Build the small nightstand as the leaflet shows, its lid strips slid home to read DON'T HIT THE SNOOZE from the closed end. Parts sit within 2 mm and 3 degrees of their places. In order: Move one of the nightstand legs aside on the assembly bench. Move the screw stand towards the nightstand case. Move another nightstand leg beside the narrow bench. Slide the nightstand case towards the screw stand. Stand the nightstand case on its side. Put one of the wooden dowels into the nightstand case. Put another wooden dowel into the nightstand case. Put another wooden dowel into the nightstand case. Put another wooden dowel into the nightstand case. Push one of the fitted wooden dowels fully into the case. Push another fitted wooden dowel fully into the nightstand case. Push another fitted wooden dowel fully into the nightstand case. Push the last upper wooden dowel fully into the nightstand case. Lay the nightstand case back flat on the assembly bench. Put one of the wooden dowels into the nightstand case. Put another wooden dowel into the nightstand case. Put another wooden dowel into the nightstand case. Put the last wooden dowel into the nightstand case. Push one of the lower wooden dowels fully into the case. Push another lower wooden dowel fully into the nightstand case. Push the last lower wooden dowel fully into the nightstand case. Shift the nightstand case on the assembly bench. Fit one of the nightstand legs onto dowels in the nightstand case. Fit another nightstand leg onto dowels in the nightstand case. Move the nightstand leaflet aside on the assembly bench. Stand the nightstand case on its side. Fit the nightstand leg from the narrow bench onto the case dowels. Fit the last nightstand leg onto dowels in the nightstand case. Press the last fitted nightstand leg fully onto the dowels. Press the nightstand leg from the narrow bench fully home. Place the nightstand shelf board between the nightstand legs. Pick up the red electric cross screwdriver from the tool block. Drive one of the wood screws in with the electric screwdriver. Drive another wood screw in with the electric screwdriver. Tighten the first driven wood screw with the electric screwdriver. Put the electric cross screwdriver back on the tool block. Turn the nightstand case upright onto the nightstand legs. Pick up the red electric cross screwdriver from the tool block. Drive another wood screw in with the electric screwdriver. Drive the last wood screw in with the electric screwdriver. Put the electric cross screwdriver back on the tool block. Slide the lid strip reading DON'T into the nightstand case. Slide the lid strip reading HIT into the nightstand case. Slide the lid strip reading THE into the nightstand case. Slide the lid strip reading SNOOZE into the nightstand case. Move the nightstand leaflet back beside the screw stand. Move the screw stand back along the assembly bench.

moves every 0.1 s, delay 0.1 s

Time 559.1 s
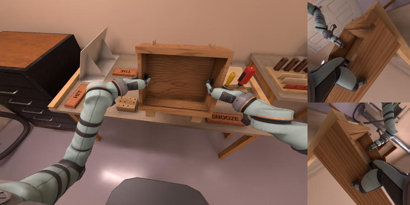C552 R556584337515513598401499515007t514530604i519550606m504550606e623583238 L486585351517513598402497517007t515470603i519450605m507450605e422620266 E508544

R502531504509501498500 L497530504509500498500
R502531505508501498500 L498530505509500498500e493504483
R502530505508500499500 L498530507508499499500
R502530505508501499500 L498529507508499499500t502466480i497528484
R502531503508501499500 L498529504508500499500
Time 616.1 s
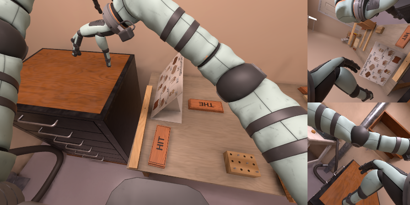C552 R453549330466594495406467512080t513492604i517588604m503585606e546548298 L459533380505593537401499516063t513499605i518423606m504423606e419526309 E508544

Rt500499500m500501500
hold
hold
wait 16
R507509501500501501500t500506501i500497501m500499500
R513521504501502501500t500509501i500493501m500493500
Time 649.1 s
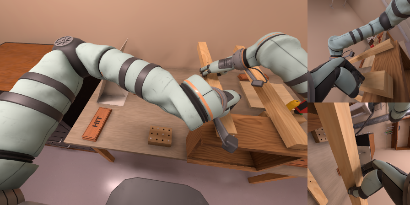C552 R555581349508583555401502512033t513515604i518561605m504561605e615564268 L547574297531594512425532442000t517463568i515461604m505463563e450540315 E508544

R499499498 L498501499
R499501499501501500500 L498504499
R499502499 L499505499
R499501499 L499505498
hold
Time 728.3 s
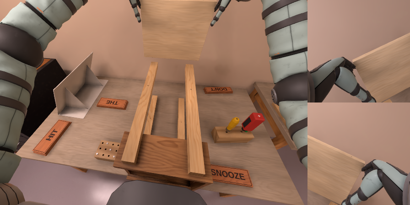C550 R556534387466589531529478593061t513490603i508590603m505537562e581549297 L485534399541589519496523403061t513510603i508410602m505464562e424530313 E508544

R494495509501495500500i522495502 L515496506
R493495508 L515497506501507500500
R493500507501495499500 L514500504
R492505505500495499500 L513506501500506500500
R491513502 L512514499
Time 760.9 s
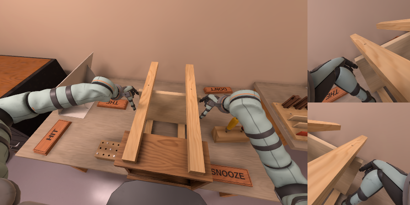C550 R552611336462592509523501597059t513490603i513586605m505537562e598608254 L476610348540592497490500400060t513510603i513412604m505464562e388566295 E508544

R504498498
R507499498
R509499498
R506499498
hold
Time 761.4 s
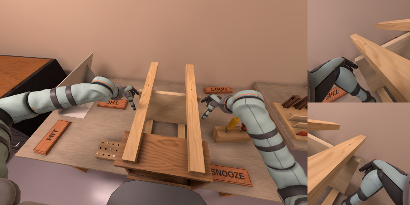C550 R555611335462592509523501597059t513490603i513586605m505537562e600608253 L476610348540592497490500400060t513510603i513412604m505464562e388566295 E508544

R500498499
hold
hold
hold
hold
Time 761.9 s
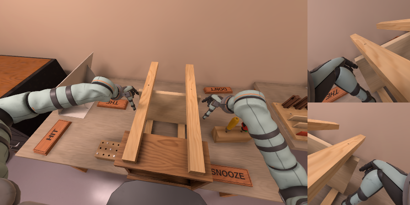C550 R556611335462592509523501597059t513490603i513586605m505537562e600608253 L476610348540592497490500400060t513510603i513412604m505464562e388566295 E508544

hold
hold
hold
hold
hold
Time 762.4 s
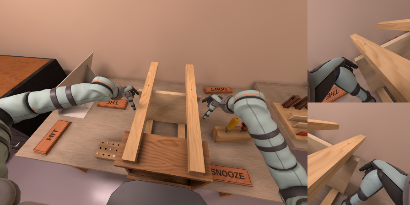C550 R555611335462592509523501597059t513490603i513587605m505537562e600608253 L476610348540592497490500400060t513510603i513412604m505464562e388566295 E508544

hold
hold
hold
hold
hold
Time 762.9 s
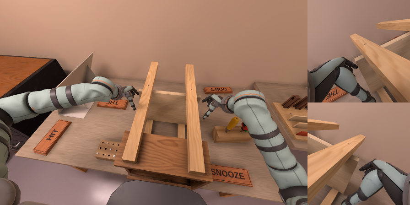C550 R555611335462592509523501597059t513490603i513587605m505537562e600608253 L476610348540592497490500400060t513510603i513412604m505464562e388566295 E508544

hold
hold
hold
hold
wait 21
R501501498501499501500 L499501498501500500500
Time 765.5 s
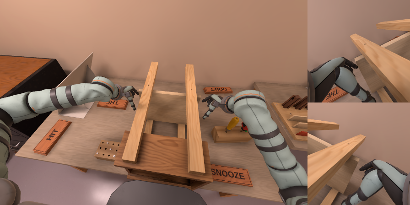C550 R555611335462592509523501597060t513490603i513588604m505537562e600608253 L476610348540592497490500400060t513510603i513412604m505464562e388566295 E508544

R501512494501500504500 L496512495504500498500
R502525490502501508500 L492525492507500497500
R502531487502501510500 L490532490508500497500
R502533486502501509500e489518465 L490535489509500497500e493527478
R501535490502500507500 L492536491508500497500
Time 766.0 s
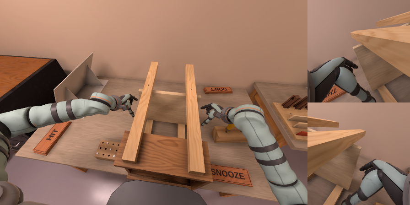C550 R556622331451587511524501597060t513490603i513588604m505537562e598613242 L472622346544590506491511401060t513510603i513412604m505464562e385574288 E508544

R501536495501500504500 L494536493505500497500
R500536498 L497537497503499499500
R500536499 L499537499
R500536499 L500537499500500500500
R500535499 L500537499e511520494
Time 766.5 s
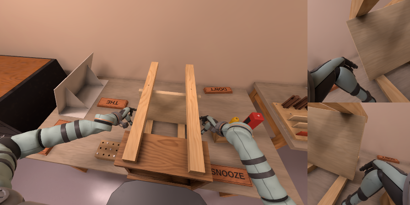C550 R556645330447584512523501597060t513490603i513588604m505537562e592620230 L470645344546588512491518402060t513510603i513412604m505464562e387592278 E508544

R500535498 L500536499e512520495
R499534499 L502535499e514521494
R492529501 L508531498e517522495
R485521502 L514525498e519520496
R484512503 L517515497e517516499
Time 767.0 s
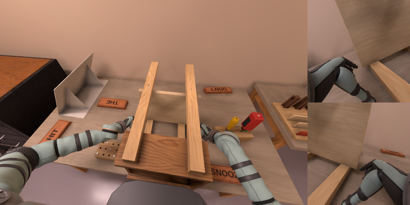C550 R553661330447584512523501597060t513490603i513588604m505537562e587622229 L473663344547588512491518402060t513510603i513412604m505464562e393600276 E508544

R487503504 L517505497e514510501
R493499504 L511500499
R498499503 L504498502
R500499502 L501498502
R501498502 L501498502
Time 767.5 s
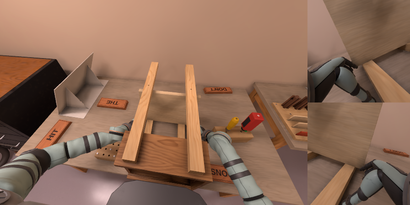C549 R549664332447584512524501597060t513490603i513588604m505537562e583623232 L478666344546588512491518402060t513510603i513412604m505464562e399606276 E508544

R501498503 L501498503
R501498503 L501498503
Ri500503499
L500499500i500497499
Ri500503499
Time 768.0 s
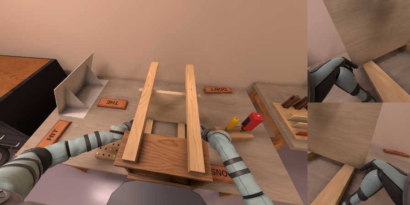C549 R549664334447584512524501597060t513490603i513588604m505537562e583623233 L479666345546588512491518402060t513510603i513412604m505464562e400605277 E508544

Ri500503499 Li500498499
Ri500502499
Ri499500500
Ri500499500 Li501500500
Li500501501
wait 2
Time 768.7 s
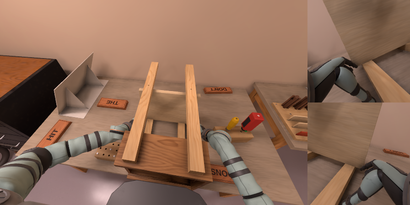C549 R549664334447584512524501597060t513490603i513589604m505537562e583623233 L479666345546588512491518402061t513510603i513411604m505464562e400605277 E508544

hold
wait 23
R501498496 L498498497
R504498494 L494497496
R514496494 L484495499
R521491495 L477492501
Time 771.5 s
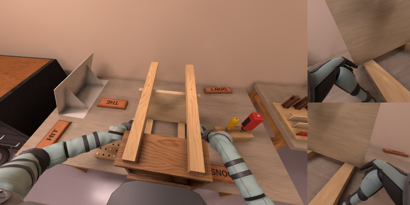C550 R551663332447584512524501597060t513490603i513589603m505537562e583623232 L477665344546588512491518402060t513510603i513412604m505464562e399605276 E508544

R516481496 L483480501
R507470498 L492469500
R503465499 L497464500e486479509
R501464499 L500462499e488478510
R501464499 L500463499i500499500e489479508
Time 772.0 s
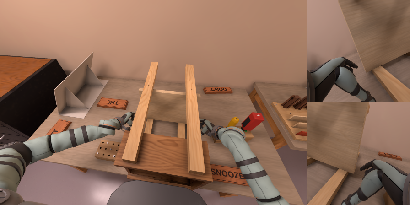C550 R557648331447584512524501597060t513490603i513589603m505537562e591620231 L470650345546588512491518402060t513510603i513412604m505464562e389593278 E508544

R501464499 L499463499e490478508
R501464499 L499463499e491478508
R500464500 L500463500e492477508
R501465502500499498500 L500463502498500501500e495474513
R501465504499500496500 L501463505495500502500e499470518
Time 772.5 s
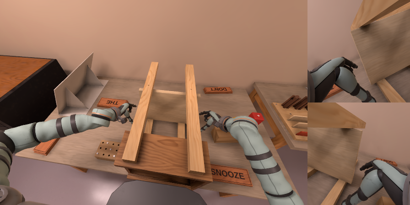C549 R557631331447584512524500597060t513490603i513589603m505537562e595617235 L470632345546588512491517402060t513510603i513411604m505464562e384584282 E508544

R501465507499500494500 L502463508493500503500
R501465510498500492500 L502464510492500504500
R500468509498500491500 L502467509492500504500
R500472507498500492500 L501471507493500503500
R500483504 L501483503495500502500
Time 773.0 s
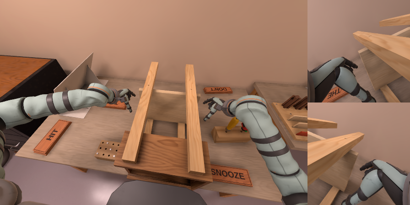C550 R558613335459591510524500597060t513490603i513589603m505537562e600609248 L471614350540592500491504400060t513510603i513412604m505464562e385567291 E508544

R500494501500500499500 L501493500
R500498499
hold
L500499499
hold
hold
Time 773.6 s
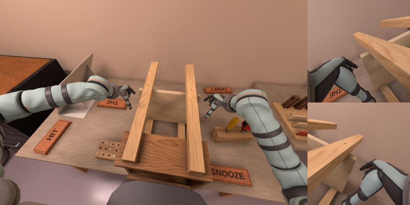C550 R558611336461592509524500597060t513490603i513589603m505537562e601607252 L471611350539592497491500400060t513510603i513412604m505464562e386563293 E508544

hold
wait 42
R500492498 L500491499
R501483498 L499483499
R501472499 L499472499
R501463499e506483519 L499463499
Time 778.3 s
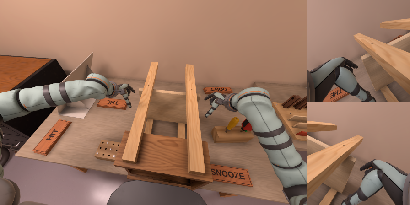C550 R558608336461592509524500597060t513490603i513589603m505537562e602605254 L471608350539592497491500400060t513510603i513412604m505464562e385561293 E508544

R501454499e508476523 L499454499
R501450499e511469524 L499450498
R501455499e510469521 L499455498
R501466499e507475515 L499465499
R501480499e504486509 L500480499
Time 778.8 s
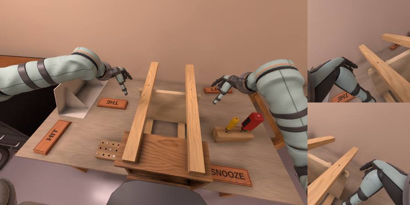C550 R559585336462592509524500597060t513490603i513589603m505537562e607592265 L470585350539592497491501400060t513510603i513412604m505464562e384548293 E508544

L500493499
hold
R500498499
hold
hold
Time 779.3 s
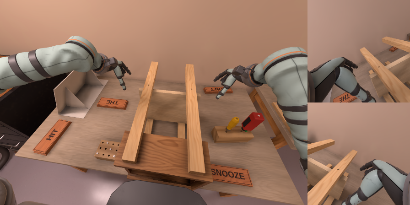C550 R559580336461592509524500597060t513490603i513589603m505537562e609588267 L470580350539592497491500400060t513510603i513412604m505464562e384546293 E508544

hold
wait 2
R500496499e507489497 L500496499e501497500
R499488498e518467493 L500488498501500500500e501492499
R500480497e522451490 L500480498e502486498
R501475497e519446490 L500475497e502482499
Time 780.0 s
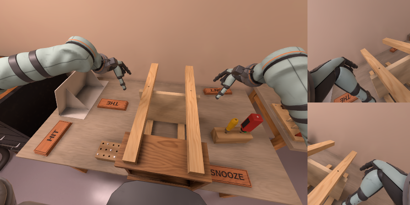C549 R559580337462592509524500597060t513490603i513589603m505537562e613584266 L470580351539592498491501400060t513510603i513412604m505464562e385547293 E508544

R501474498e513450492 L500474498e503481499
R500476499e508458494 L500477499e503482499
R500480500e504465495 L500480500e503483499
R500480500e503466495 L500480500e502483499
R500479500e503464495 L500479499e502481499
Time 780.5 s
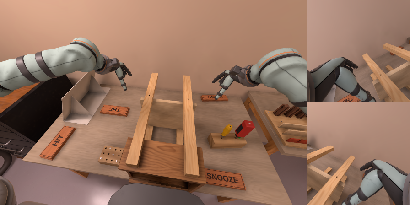C547 R560579342462592509524500597060t513490603i513589603m505537562e621567266 L471579356539592497491501400060t513510603i513412604m505464562e386548297 E508544

R500481499e503465495 L500481499e502482499
R500486498e503469495 L500486499e502485500
R500493499e502479497
Re501492499
hold
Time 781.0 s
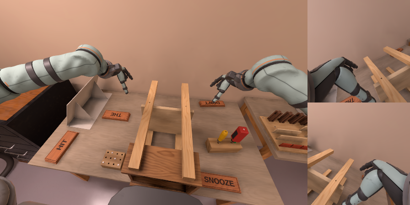C546 R560583344461592509524500597060t513490603i513589603m505537562e622563266 L471583358539592498491501400060t513510603i513412604m505464562e387550299 E508544

hold
hold
hold
hold
hold
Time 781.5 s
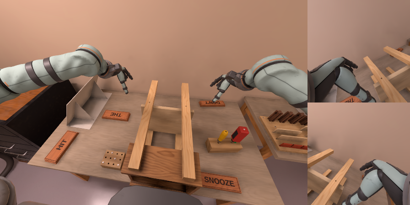C546 R560582344461592509524500597060t513490603i513589603m505537562e622562266 L471583358539592498491501400060t513510603i513412604m505464562e387550298 E508544

hold
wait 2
Ri501500500m500500508
Ri503500501m499508526
Ri504500501m498532539
Ri504500501m499545533
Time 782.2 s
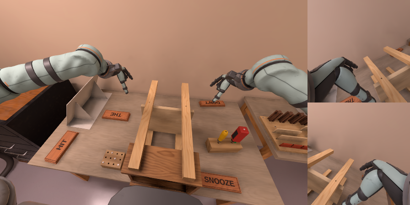C546 R560582344461592509524500597060t513490603i514589604m505537573e622562266 L471582358539592498491501400060t513510603i513412604m505464562e387550298 E508544

Rm499542516
Rm500526502
Rm500512499
hold
hold
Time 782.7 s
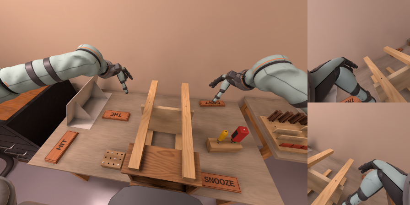C546 R560582344461592509524500597080t513489603i518588605m503588605e622562266 L471582358539592498491501400060t513510603i513412604m505464562e387550298 E508544

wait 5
E497500
E479501
E449501
E416502
E389502
